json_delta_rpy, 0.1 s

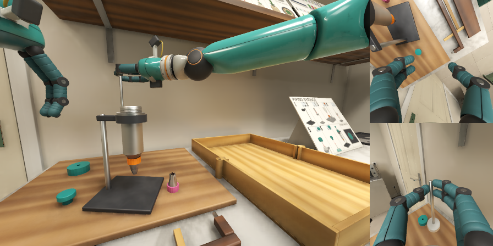R 628 99 316, 51 86 -1, 86 -51 0, 4, tips 0 -11 145, 12 10 146, -12 10 146. L 427 198 220, -1 -1 -100, -87 49 0, 68, tips 0 43 146, 12 -42 147, -12 -41 147. Base. Head -10 8. Camera 199 -16 225, 98 -17 -14, -17 -99 0

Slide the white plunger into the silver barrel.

{"right": {"position": {"x": -20.9, "y": -8.3, "z": 13.4}, "rotation": {"roll": 0.0, "pitch": 0.0, "yaw": 1.4}, "grip": 0.00}}
